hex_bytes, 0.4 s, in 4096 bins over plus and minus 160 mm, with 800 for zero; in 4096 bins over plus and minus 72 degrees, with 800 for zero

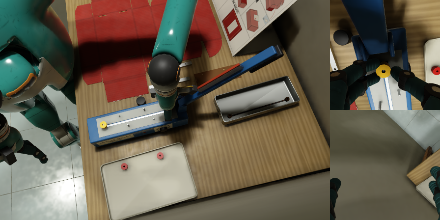R -360 544 50, -23 88 -42, 52 48 71, 126, tips 0 -75 146, 12 74 147, -12 74 147. L -24 733 275, 1 100 -1, 4 -1 -100, 14, tips 0 17 145, 12 -16 147, -12 -14 146. Base. Camera 829, -4 94 34, 100 5 0

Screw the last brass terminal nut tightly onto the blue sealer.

8008008008008008000008008008008008008008008008008008008008008017C0DA580080C7F78007EA7F68007ED7FD800800800
